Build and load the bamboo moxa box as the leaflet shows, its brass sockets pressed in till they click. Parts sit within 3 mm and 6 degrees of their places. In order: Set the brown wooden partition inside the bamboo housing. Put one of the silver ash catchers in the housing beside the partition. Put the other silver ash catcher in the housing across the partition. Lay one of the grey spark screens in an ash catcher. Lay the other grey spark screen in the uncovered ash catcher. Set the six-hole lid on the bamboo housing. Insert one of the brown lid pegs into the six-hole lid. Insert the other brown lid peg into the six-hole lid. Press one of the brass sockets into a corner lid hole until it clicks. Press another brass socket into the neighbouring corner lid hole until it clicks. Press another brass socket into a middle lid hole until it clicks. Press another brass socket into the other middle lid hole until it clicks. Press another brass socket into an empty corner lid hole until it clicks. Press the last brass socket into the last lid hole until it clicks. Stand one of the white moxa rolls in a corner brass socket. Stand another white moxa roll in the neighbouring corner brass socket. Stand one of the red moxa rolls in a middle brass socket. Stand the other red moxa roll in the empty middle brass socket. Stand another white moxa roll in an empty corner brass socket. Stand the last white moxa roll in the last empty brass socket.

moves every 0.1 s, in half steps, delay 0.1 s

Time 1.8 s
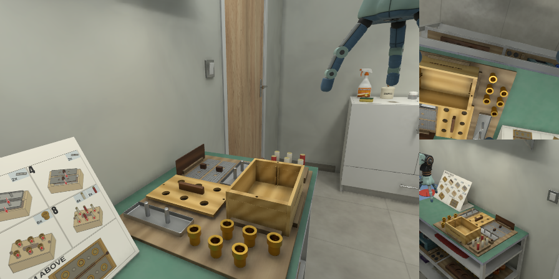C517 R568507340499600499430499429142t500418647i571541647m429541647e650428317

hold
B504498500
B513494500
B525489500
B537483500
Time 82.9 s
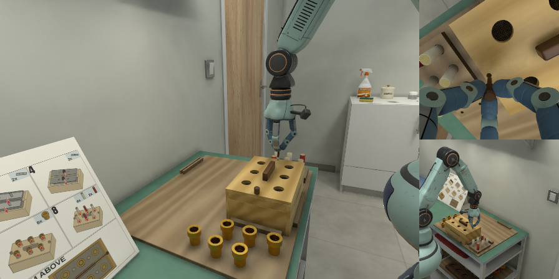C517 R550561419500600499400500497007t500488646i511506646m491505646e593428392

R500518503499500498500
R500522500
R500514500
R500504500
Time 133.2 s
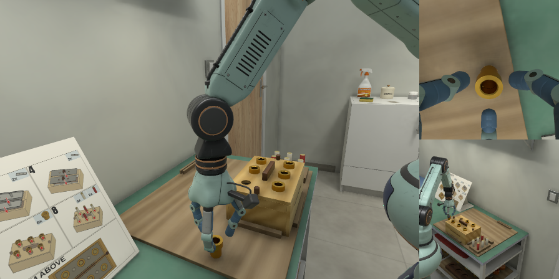C517 R498583346500600500404500471038t500474647i524514646m477513647e554456357

Rt500504499i495497499m506497498
Rt500513494i484490492m517490491
Rt500524486i471483480m530483478
Rt500529482i465480472m535480471
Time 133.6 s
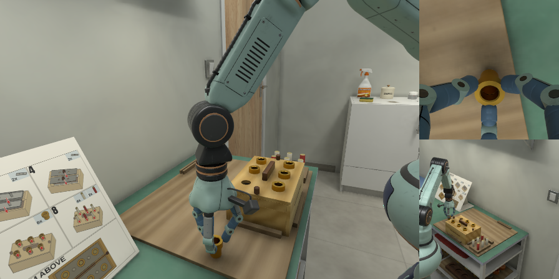C517 R498585346499600500404499472025t500480646i519511646m482510646e554456357

Rm534480472
Rm534480473
R500498500
R500488500
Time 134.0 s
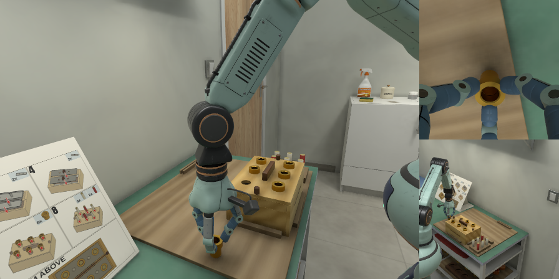C517 R498585346500600500404499472024t500481645i518511645m483510645e554456357

R500474500
R503450508499498498500
R509428518499496498500
R521422537500494500500
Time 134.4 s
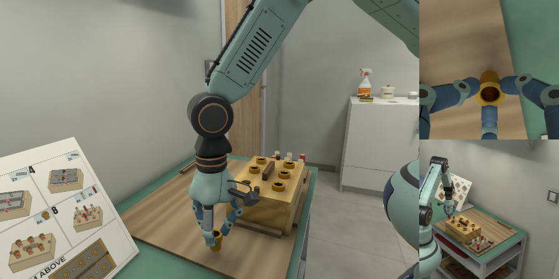C517 R499576347500600499404500471024t500481645i518511645m483510645e559449359

R533426555500492500500
R541440572500490500500
R545456581500490500500
R548466587502490499500
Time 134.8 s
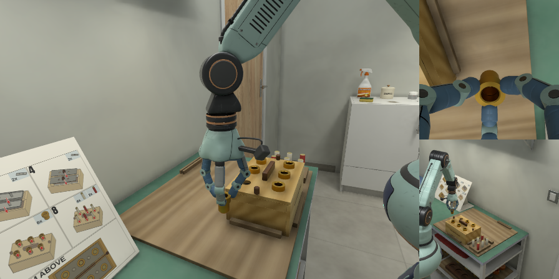C517 R507562360499600499407499464024t500481645i518511645m483510645e570438367

R549472589502488499500
R545484581500488497500
R540496571500490497500
R526508546502494499500
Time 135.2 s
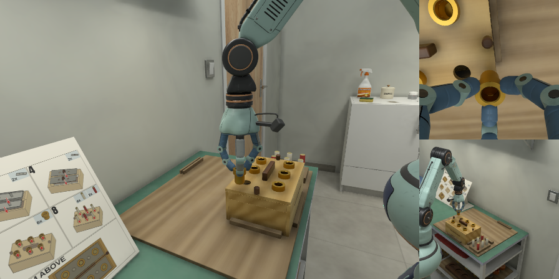C517 R517557378500600499410499457024t500481645i518511645m483510645e578432375

R512516521
R503512508
hold
R500500500
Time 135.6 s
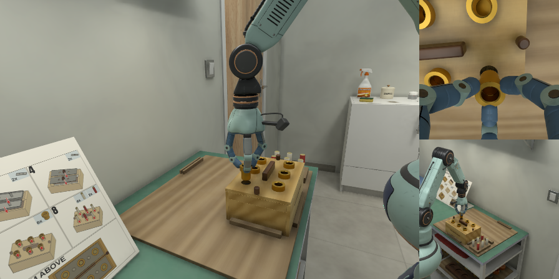C517 R520559383500600499411499455024t500481645i518511645m483510645e578433376

hold
Rt500527484m533479474
R500506500498500501500
R501512502
R501516502497500500500
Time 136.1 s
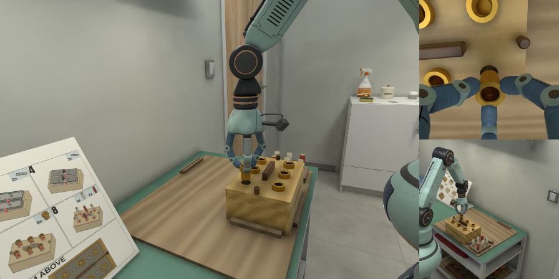C517 R520560383499600499411499455024t500481645i518511645m483510645e577433377

R500518500
R500520500
R500520500
R500520500
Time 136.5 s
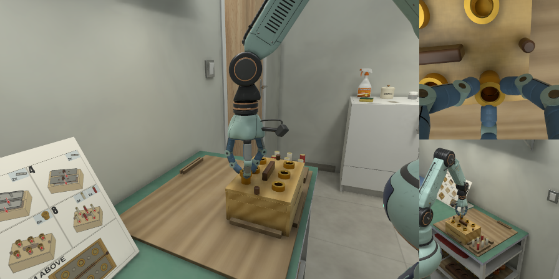C517 R520564383499600498411499455024t500481645i518511645m483510645e575435377

R500520500
R500512500
hold
hold
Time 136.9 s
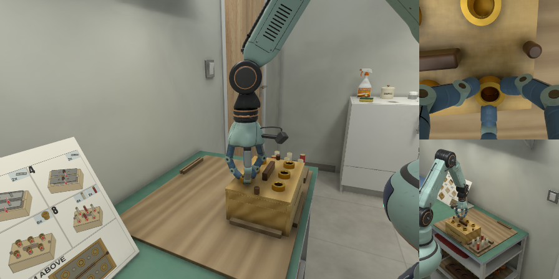C517 R520568383499600498411499455024t500481645i518511645m483510645e573437378

R500506500t500531480i462478467m538478467
R500514500t500535475i459476460m541476460
R500520500i459475459m542476459
R500526500t500535475
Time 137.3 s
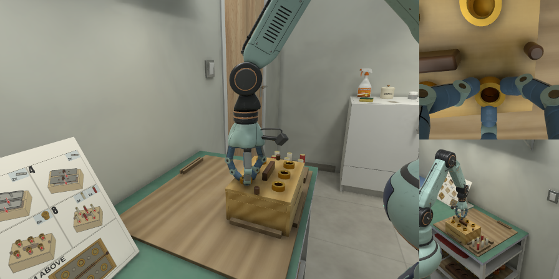C517 R520569383499600498411498455023t500481645i517511644m483510645e572437378

R500532500t500535475i459475461m542476459
R500536500
hold
hold
R500524500t500533478i460476464m540476463
